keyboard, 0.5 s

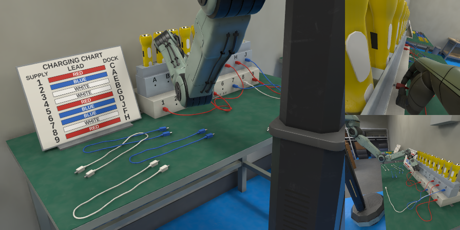R 21 482 1459, -16 93 34, 90 -1 44, 1, tips 22 40 129, 24 67 131, 8 55 75, -14 52 67. Base. Camera 599, -3 40 92, 100 7 0

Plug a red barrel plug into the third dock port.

> a1 w1 x1 thumb 2 10 -6 index 3 -10 -7
